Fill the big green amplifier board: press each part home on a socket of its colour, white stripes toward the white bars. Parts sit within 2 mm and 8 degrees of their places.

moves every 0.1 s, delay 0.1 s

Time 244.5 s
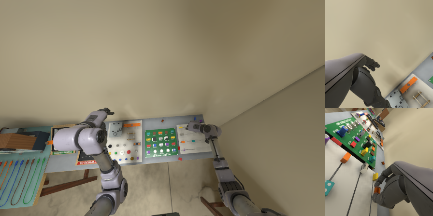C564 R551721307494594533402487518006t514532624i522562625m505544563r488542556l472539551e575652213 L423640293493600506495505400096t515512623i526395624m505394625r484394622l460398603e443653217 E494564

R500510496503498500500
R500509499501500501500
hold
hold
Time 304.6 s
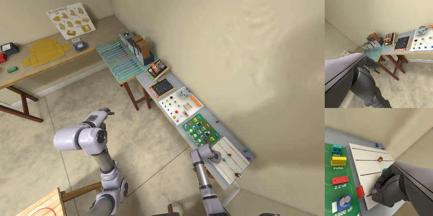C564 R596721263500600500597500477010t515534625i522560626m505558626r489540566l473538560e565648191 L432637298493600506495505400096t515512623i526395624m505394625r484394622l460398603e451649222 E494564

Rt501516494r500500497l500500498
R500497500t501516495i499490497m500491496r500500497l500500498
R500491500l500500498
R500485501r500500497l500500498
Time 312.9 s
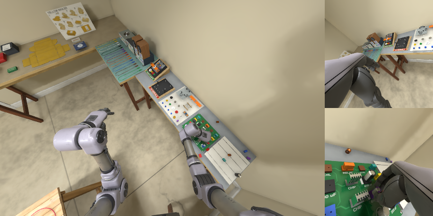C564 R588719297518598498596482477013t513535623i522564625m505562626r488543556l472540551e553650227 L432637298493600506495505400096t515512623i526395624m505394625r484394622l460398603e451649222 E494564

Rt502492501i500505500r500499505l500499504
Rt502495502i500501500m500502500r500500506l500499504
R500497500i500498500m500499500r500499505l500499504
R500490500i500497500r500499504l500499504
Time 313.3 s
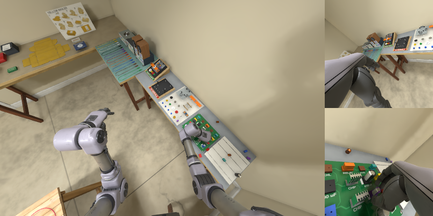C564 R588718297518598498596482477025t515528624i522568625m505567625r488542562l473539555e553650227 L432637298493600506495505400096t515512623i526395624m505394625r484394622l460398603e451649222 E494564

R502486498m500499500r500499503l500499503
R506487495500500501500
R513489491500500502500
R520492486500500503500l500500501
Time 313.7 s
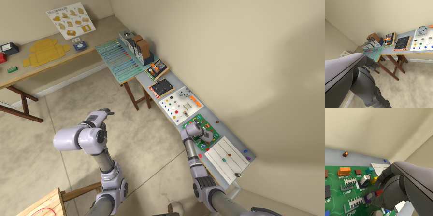C564 R589713296517599498596483477024t515527624i522566625m505566625r489540566l473538559e554650224 L432637298493600506495505400096t515512623i526395624m505394625r484394622l460398603e451649222 E494564

R527495480500500503500
R533497474500500503500
R537498472501501504500
R539499471501501504500
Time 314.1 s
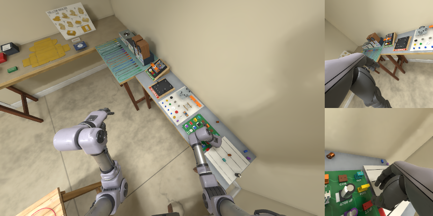C564 R602711286512599498597488477024t515527624i522566625m505566625r489540566l473538560e564651214 L432637298493600506495505400096t515512623i526395624m505394625r484394622l460398603e451649222 E494564

R541499469500500504500
R539500470500500504500
R537502472500500503500
R533503475500500503500
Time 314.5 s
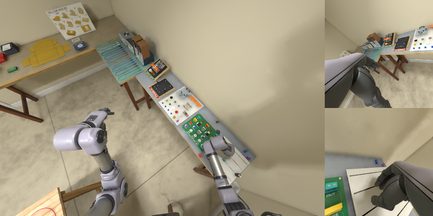C564 R619711273505600499597495476024t515527624i522566625m505566625r489540566l473538560e583648201 L432637298493600506495505400096t515512623i526395624m505394625r484394622l460398603e451649222 E494564

R527504479500500503500
R521506484501500503500
R514509490
R507511494500501501500
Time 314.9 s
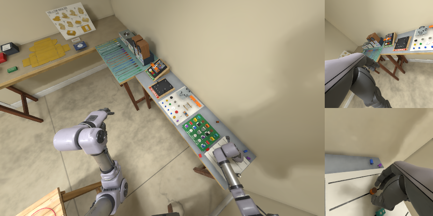C564 R631714264501600500597499476024t515527624i522566625m505566625r489540566l473538560e598641192 L432637298493600506495505400096t515512623i526395624m505394625r484394622l460398603e451649222 E494564

R502510498
hold
hold
hold
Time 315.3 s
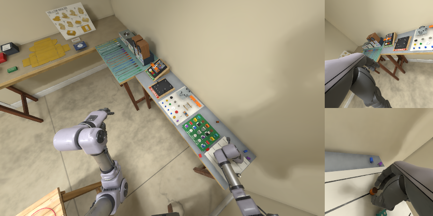C564 R631716264500600500597500475024t515527624i522566625m505566625r489540566l473538560e598641193 L432637298493600506495505400096t515512623i526395624m505394625r484394622l460398603e451649222 E494564

R504501499t500498500i500503500m500502500
R507502499
R506507499
R502512500
R500513500
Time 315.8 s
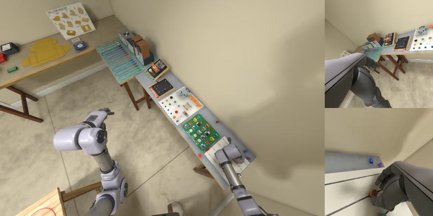C564 R633718263500600500597500476028t515526625i522568625m505568625r489540566l473538560e599641193 L432637298493600506495505400096t515512623i526395624m505394625r484394622l460398603e451649222 E494564

R500510499
R500506499
hold
hold
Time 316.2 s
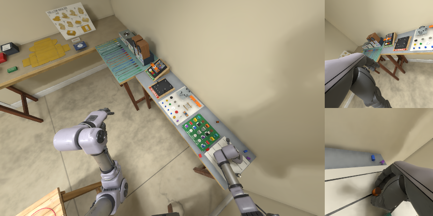C564 R633722263500600500597500476028t515525625i522569625m505568625r489540566l473538560e597642194 L432637298493600506495505400096t515512623i526395624m505394625r484394622l460398603e451649222 E494564

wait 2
Rt500503500i500499500m500499500
Rt500506500i500496500m500495500
Rt500506500i500496500
Rt500505500i500495500m500495500
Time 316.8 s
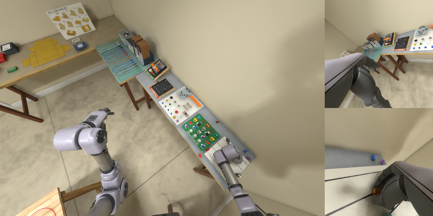C564 R633722263500600500597500475020t515530625i522565625m505564625r489540566l473538560e597642194 L432637298493600506495505400096t515512623i526395624m505394625r484394622l460398603e451649222 E494564

Rt500505500i500495500m500495500
Rt500505500i500495500m500495500
Rt500501500i500495500m500495500
Rt501504498i500499499m500499499
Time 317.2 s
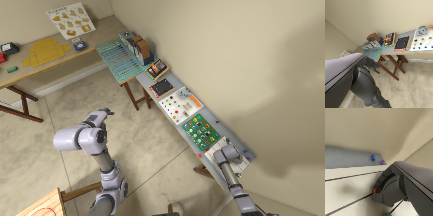C564 R633722263500600500597500475013t515533625i522561626m505560626r489540566l473538560e597642194 L432637298493600506495505400096t515512623i526395624m505394625r484394622l460398603e451649222 E494564

Rt501511496i500496498m500496497r500500499l500500498
Rt502518494i500494498m500494497r500500497
R500499501t502518494i499492497m500492496l500500497
R500493501t502516495m500492497r500500497
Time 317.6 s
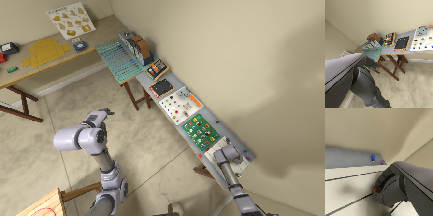C564 R633722263500600500597500475010t515535624i522561625m505560625r489540564l473538558e597642194 L432637298493600506495505400096t515512623i526395624m505394625r484394622l460398603e451649222 E494564

R500486501i499491497r500500497l500500498
R499483504t501516495l500500498
R496483508r500500497l500500498
R491486517
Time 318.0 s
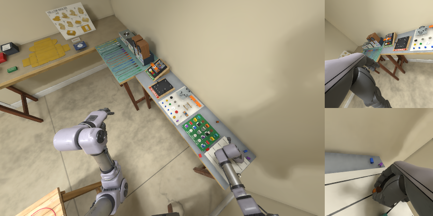C564 R632715265500600500597500475010t515535624i522561625m505560625r489540560l473538555e599641194 L432637298493600506495505400096t515512623i526395624m505394625r484394622l460398603e451649222 E494564

R486490526r500501497l500501498
R482494535
R479497541
R477498544r500501499l500501498
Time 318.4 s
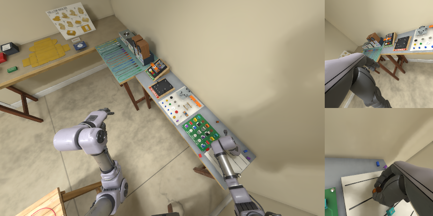C564 R626712277500600500597500475010t515535624i522561625m505560625r488541557l473539553e594645202 L432637298493600506495505400096t515512623i526395624m505394625r484394622l460398603e452649222 E494564

R476499546
R476500546
R477500543
R480501537
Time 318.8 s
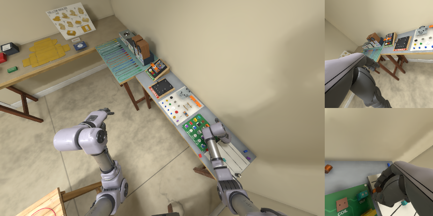C564 R616712297500600500597500475010t515535624i522561625m505560625r488542556l472540551e581649221 L432637298493600506495506400096t515512623i526395624m505394625r484394622l460398603e452649222 E494564

R483503531
R488505523
R492507515
R496510508
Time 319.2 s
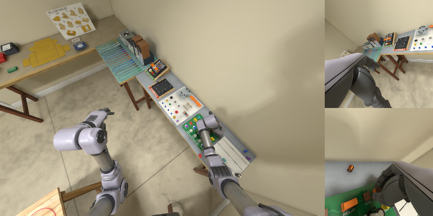C564 R608714310500600500597500475010t515535624i522561625m505560625r488542556l472540551e572648237 L432637298493600506495506400096t515512623i526395624m505394625r484394622l460398603e452649222 E494564

R499511502
R500507500
hold
hold
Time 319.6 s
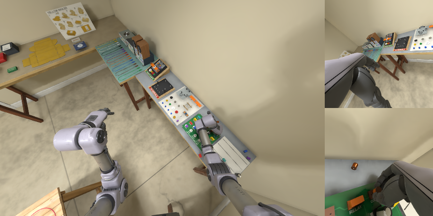C564 R608717311500600500597500475010t515535624i522561625m505560625r488542556l472540551e571647239 L432637298493600506495505400096t515512623i526395624m505394625r484394622l460398603e452649222 E494564

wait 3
Rt502514495i499492497r500501499l500501499
R500499500t502513496i499493498m500493497
R500494500500499500500t501512496
R501488499500498500500i500494498m500494497
R505488495500495500500t501511496
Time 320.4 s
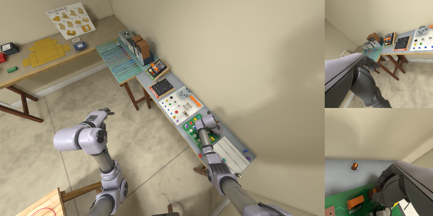C564 R608716311500600500597500476010t515535624i522561625m505560625r488543555l472540550e571648238 L432637298493600506495505400096t515512623i526395624m505394625r484394622l460398603e451649222 E494564

R509491490500492499500
R515495483500489499500
R521497477500487499500t501511497m500495498
R528498470500485498500i500495499
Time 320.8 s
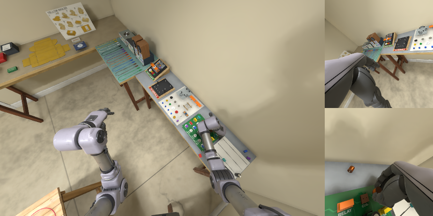C564 R612712307501600500599499487011t515535624i522561625m505559625r488543555l472540550e576649230 L432637298493600506495505400096t515512623i526395624m505394625r484394622l460398603e451649222 E494564

R532499465500483498500
R533500463500483498500
R535500462500483498500
R534501463500483498500
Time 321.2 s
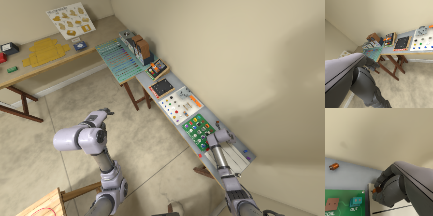C564 R627712290504600500599496515011t515535624i522561625m505560625r488543555l472540550e595645203 L432637298493600506495505400096t515512623i526395624m505394625r484394622l460398603e451649222 E494564

R532502465500484498500
R527504469500485498500
R523506475500486498500
R516510483500488499500
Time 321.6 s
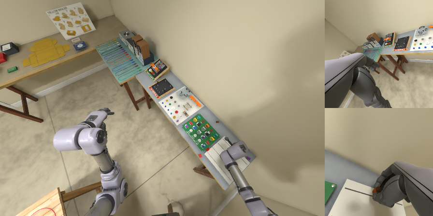C564 R641713275507600501592493539011t515535624i522561625m505560625r488543555l472540550e609633189 L432637298493600506495505400096t515512623i526395624m505394625r484394622l460398603e451649222 E494564

R510513488501491499500
R504514495501495499500
R501514498500498500500
R500508501
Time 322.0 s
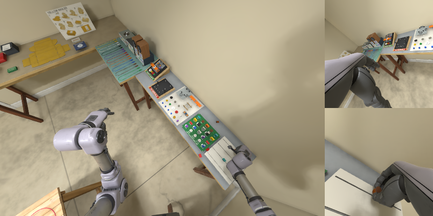C564 R645719271508600503587491549011t515535624i522561625m505560625r488543555l472540550e609633187 L432637298493600506495505400096t515512623i526395624m505394625r484394622l460398603e451649222 E494564

hold
R500500500
hold
hold
hold
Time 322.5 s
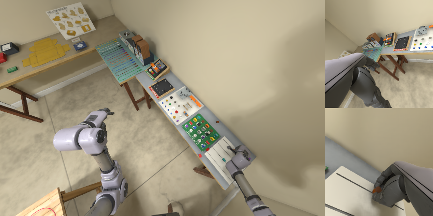C564 R645720271508600503587492549011t515535624i522561625m505560625r488543555l472540550e609633187 L432637298493600506495505400096t515512623i526395624m505394625r484394622l460398603e451649222 E494564

R501501500501500502500
R502503500501501503500
R502503500
R500503501500500501500
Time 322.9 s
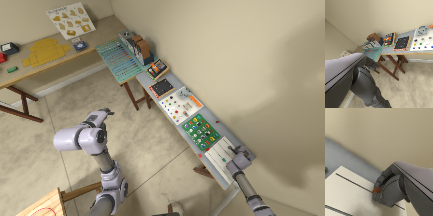C564 R645721271505600504587493548011t515535624i522561625m505560625r488543555l472540550e610633188 L432637298493600506495505400096t515512623i526395624m505394625r484394622l460398603e451649222 E494564

R500503500
R500502500
hold
hold
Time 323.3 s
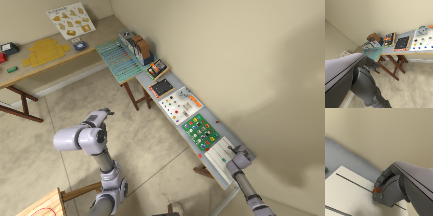C564 R645721272505600504587494549011t515535624i522561625m505560625r488543555l472540550e609633188 L432637298493600506495505400096t515512623i526395624m505394625r484394622l460398603e451649222 E494564

R500500499
R499498499500499500500
R500498500500495500500
R500499500500491500500
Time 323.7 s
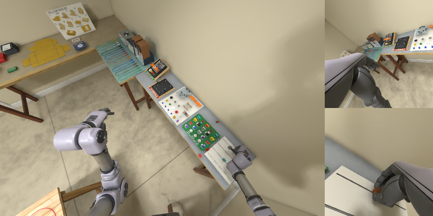C564 R645721271505600504586494550011t515535624i522561625m505560625r488543555l472540550e610633188 L432637298493600506495505400096t515512623i526395624m505394625r484394622l460398603e452649222 E494564

R501499500500488500500
R500500500499487500500
R501500500499488500500
R500500500500489500500
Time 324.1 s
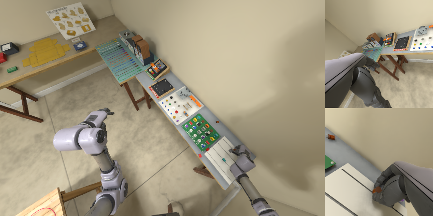C564 R645721271504600503576495565011t515535624i522561625m505560625r488543555l472540550e612630186 L432637298493600506495505400096t515512623i526395624m505394625r484394622l460398603e451649222 E494564

R500500499500493500500
R500500499
hold
hold
R500500500500506500500
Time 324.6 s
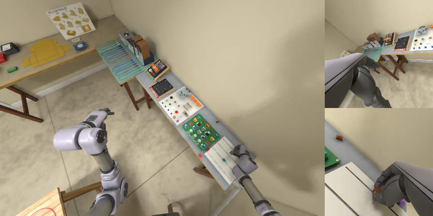C564 R645721271504600504570495571011t515535624i522561625m505560625r488543555l472540550e614628185 L432637298493600506495505400096t515512623i526395624m505394625r484394622l460398603e451649222 E494564

R500500500501513501500
R500499501501515501500
R501499501500515501500t501510497i500494498
R500500501500516501500
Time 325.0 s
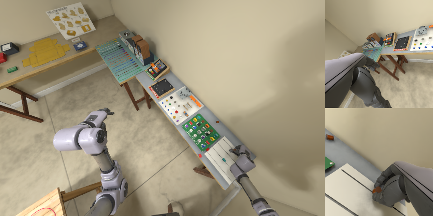C564 R645720271503600504582495557011t515535624i522561625m505560625r488543555l472540550e612631187 L432637298493600506495505400096t515512623i526395624m505394625r484394622l460398603e452649222 E494564

R499500500501516501500
R500500500501515501500
R500500500500514501500
R500501500500509500500
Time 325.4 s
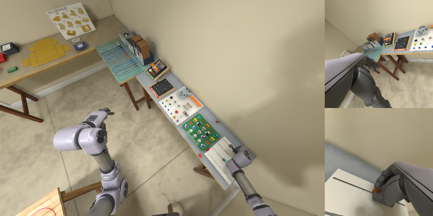C564 R645721271503600505592496538011t515535624i522561625m505560625r488543555l472540550e609633189 L432637298493600506495505400096t515512623i526395624m505394625r484394622l460398603e452649222 E494564

R500503500
R501503499
R500502500
R500502500
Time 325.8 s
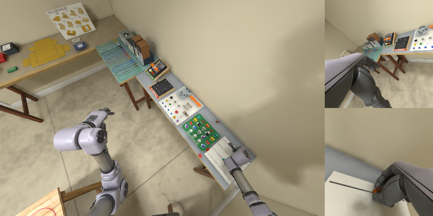C564 R645721271503600504595496531011t515535624i522561625m505560625r488543555l472540550e608635190 L432637298493600506495505400096t515512623i526395624m505394625r484394622l460398603e452649222 E494564

hold
hold
R500499500
R500497500500501500500
R500498500500507500500
